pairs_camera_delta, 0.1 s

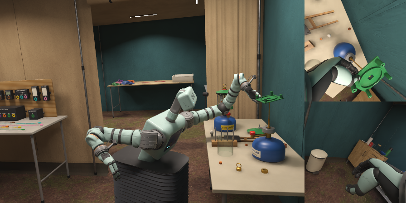R -155 324 1019, 39 92 4, 33 -10 -94, 29, tips 12 18 104, 17 60 105, 4 60 105. L 650 -27 1413, 20 19 -96, -25 -94 -24, 0, tips 14 -41 102, 18 -51 104, 4 -51 103. Base. Camera 638, -7 -98 -18

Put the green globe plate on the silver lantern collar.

R: position x=+0 y=+0 z=+0 grip=+1 thumb thumb_x=+0 thumb_y=+0 thumb_z=+0 index index_x=+0 index_y=+0 index_z=+0 middle middle_x=+0 middle_y=+0 middle_z=+0 | L: position x=+0 y=-1 z=-2 rotation rx=-1.6 ry=-0.4 rz=+5.5 thumb thumb_x=+5 thumb_y=-33 thumb_z=-25 index index_x=-2 index_y=+27 index_z=-16 middle middle_x=-1 middle_y=+8 middle_z=-3 | base forward=+0 left=+0 turn_left=+0.0
